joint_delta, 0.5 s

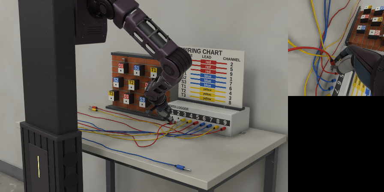R joints 27 48 -86 104 -19 -46 18, 395 -162 61, 55 -43 -71, 41 89 -23, 2, tips 13 29 104, 13 51 105, 6 38 53, -8 36 47, -18 35 43. Torso joints 874. Base. Camera -913 -1335 561, 68 70 -22, 72 -70 0

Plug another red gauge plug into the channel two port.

R692381339330699690311498t502512496i502488496m500500500r499500501l500500500 T499 B500500500
